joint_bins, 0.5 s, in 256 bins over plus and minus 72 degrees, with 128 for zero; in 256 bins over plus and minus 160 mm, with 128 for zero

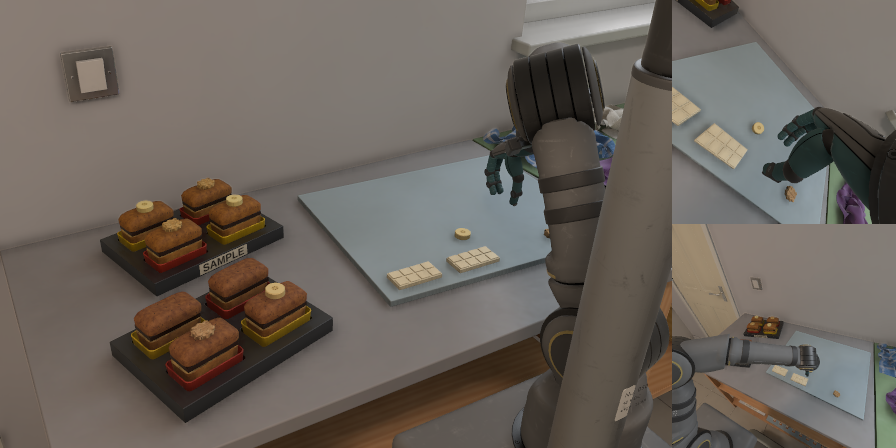R joints -14 24 -57 104 54 46 -65, 469 -215 134, -9 0 -100, 99 -8 -9, 37, tips 13 14 104, 18 64 105, 4 64 105. Torso joints 534. Base. Camera -325 532 693, 76 -41 -51, -47 -88 1

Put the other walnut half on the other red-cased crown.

165 154 143 107 155 131 111 117 128 128 128 128 128 128 128 128 128 128 128 128 128
